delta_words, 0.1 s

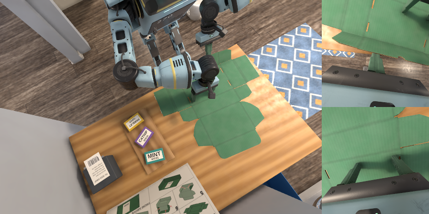R 157 715 249, 9 98 -20, -92 0 -40, 90. L 195 676 462, 17 91 -39, -91 0 -41, 0. Base. Camera 1581, -8 96 26, 100 8 0

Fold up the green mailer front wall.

R left 1 down 16 away 1 tipaway 1 ccw 1 tipleft 1 open 1 L right 6 up 6 near 15 tipaway 3 cw 1 tipleft 2 B500500500
